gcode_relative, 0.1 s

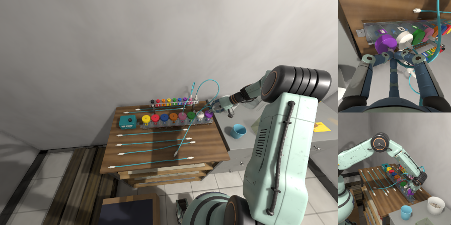R 555 -148 935, 25 56 -79, 35 71 61, 5, tips 0 -12 146, 9 3 143, -10 3 143. Base. Head -6 50. Camera 47 202 1552, 64 -7 -77, -11 -99 0

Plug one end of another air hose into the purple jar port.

G91 G1 X-0.2 Y-0.2 Z-1.8 A0.0 B0.0 C0.0 S0.0
